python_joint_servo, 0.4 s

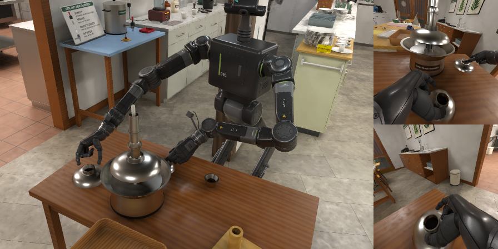R joints 68 22 -78 42 -143 24 -78, 762 -199 65, 45 54 -71, 77 -64 0, 44, tips 15 6 124, 15 87 125, 7 43 74, -10 41 66, -21 40 59. L joints 55 34 -84 107 5 -54 129, 501 7 71, 24 -66 -71, -94 -34 0, 38, tips 15 -11 124, 15 -83 126, 6 -44 74, -10 -40 66, -21 -39 59. Torso joints 291. Base. Camera 1257 767 856, -65 -57 -50, -68 73 5
right.servo_j([1.178, 0.379, -1.369, 0.727, -2.497, 0.417, -1.359])
right.gripper.move(0.044)
right.move_thumb(0.015, 0.006, 0.124)
right.move_index(0.015, 0.087, 0.125)
right.move_middle(0.007, 0.043, 0.074)
right.move_ring(-0.010, 0.041, 0.066)
right.move_little(-0.021, 0.040, 0.059)
left.servo_j([0.963, 0.600, -1.471, 1.872, 0.089, -0.949, 2.248])
left.gripper.move(0.038)
left.move_thumb(0.015, -0.011, 0.124)
left.move_index(0.015, -0.083, 0.126)
left.move_middle(0.006, -0.044, 0.074)
left.move_ring(-0.010, -0.040, 0.066)
left.move_little(-0.021, -0.039, 0.059)
torso.move(0.291)
base.move(0.000, 0.000, 0.000)

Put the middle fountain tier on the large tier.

right.servo_j([1.173, 0.270, -1.391, 0.527, -2.415, 0.322, -1.443])
right.gripper.move(0.042)
right.move_thumb(0.015, 0.008, 0.124)
right.move_index(0.015, 0.086, 0.125)
right.move_middle(0.007, 0.043, 0.073)
right.move_little(-0.021, 0.039, 0.059)
left.move_thumb(0.015, -0.011, 0.125)
left.move_index(0.014, -0.083, 0.125)
left.move_middle(0.006, -0.044, 0.073)
left.move_ring(-0.010, -0.041, 0.065)
